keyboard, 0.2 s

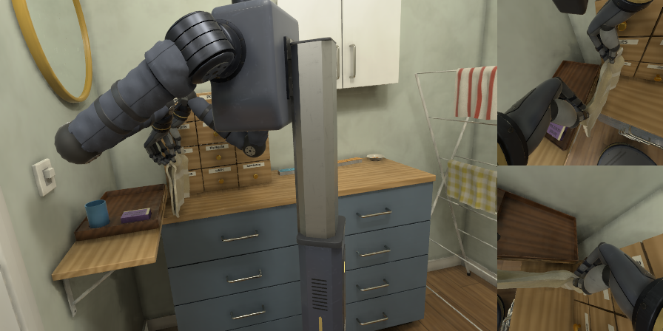R -318 231 1207, 11 99 -1, -95 11 31, 3, tips 11 30 125, 18 47 124, 3 48 126, -12 47 121, -28 49 109. L -297 228 1051, 23 96 19, 82 -9 -56, 1, tips 16 -32 125, 17 -50 125, 4 -47 123, -12 -47 121, -28 -48 109. Base. Camera 419, -2 25 97, 100 9 0

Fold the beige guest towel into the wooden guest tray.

R> x3 L> r1 x1
